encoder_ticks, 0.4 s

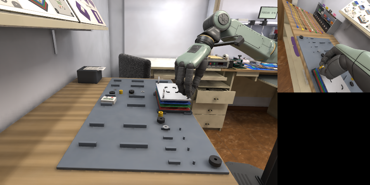R joints -11 -6 120 22 -81 -31, 472 168 92, 2 4 -100, 71 71 4, 4, tips 19 44 148, 31 68 150, 8 66 150, -14 52 67. Torso joints 709. Base. Camera 570 716 281, 14 -92 -36, -99 -16 3
1927,1976,3412,2295,1131,1694,4,19,44,148,31,68,150,8,66,150,-14,52,67,709,0,0,2048

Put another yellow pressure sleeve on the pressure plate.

1926,1973,3400,2296,1145,1688,0,19,57,144,29,61,147,8,58,147,-14,52,67,709,0,0,2048
